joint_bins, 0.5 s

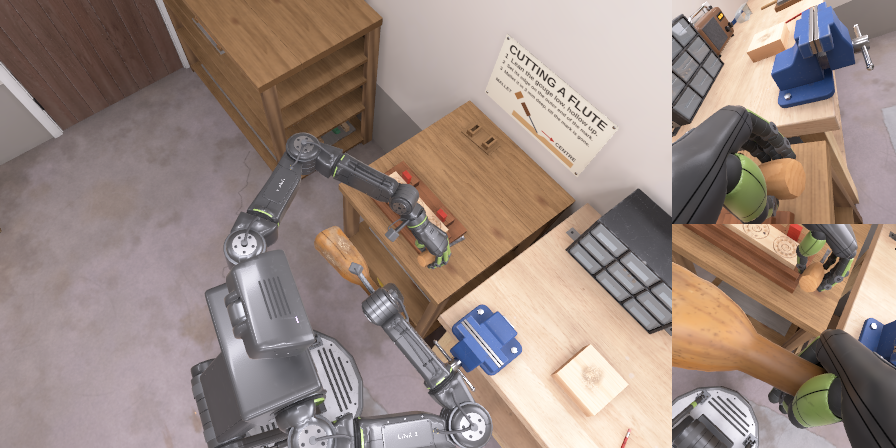R joints 84 19 -78 128 74 -93 96, 297 37 1032, -37 10 -92, 91 26 -34, 0, tips 13 51 118, 20 40 121, 5 35 117, -11 44 118, -27 45 107. L joints 83 49 -92 98 101 -42 -7, 500 105 970, -10 -19 -98, -60 79 -9, 25, tips -14 -23 118, 22 -59 123, 6 -67 125, -10 -74 122, -25 -69 109. Torso joints 455. Base. Camera 107 -254 2278, 14 39 -91, 93 -37 -2

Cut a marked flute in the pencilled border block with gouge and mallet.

126 128 126 128 125 129 128 0 128 128 128 128 128 128 128 128 128 128 128 128 128 128 128 104 101 126 98 102 151 128 26 128 128 128 128 128 128 128 128 128 128 128 128 128 128 128 131 128 128 128
